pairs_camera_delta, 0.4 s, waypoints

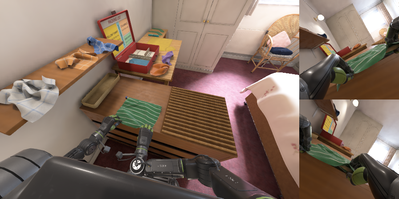R -39 191 640, 2 -7 100, 22 -97 -7, 0, tips 16 45 121, 21 58 124, 4 58 124, -12 65 121, -27 58 109. L -202 147 673, 39 2 92, -23 97 8, 0, tips 15 -40 125, 22 -51 126, 4 -52 126, -13 -54 122, -27 -50 110. Base. Head 12 50. Camera 1314, 0 -64 -77

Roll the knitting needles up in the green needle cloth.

R: position x=+0 y=+0 z=-1 rotation rx=-0.6 ry=+0.1 rz=-0.1 thumb thumb_x=+1 thumb_y=+9 thumb_z=-4 index index_x=-1 index_y=-8 index_z=-3 middle middle_x=+0 middle_y=-1 middle_z=-1 ring ring_x=+0 ring_y=-2 ring_z=+0 little little_x=+0 little_y=-1 little_z=+0 | L: position x=+0 y=+0 z=-1 rotation rx=-0.6 ry=-0.2 rz=+0.2 thumb thumb_x=+2 thumb_y=-19 thumb_z=-7 index index_x=-1 index_y=+11 index_z=-4 middle middle_x=+0 middle_y=+6 middle_z=-3 ring ring_x=+0 ring_y=+6 ring_z=+0 little little_x=+0 little_y=+2 little_z=+0 | base forward=+0 left=+0 turn_left=+0.0 | head pan=-0.1 tilt=+0.0
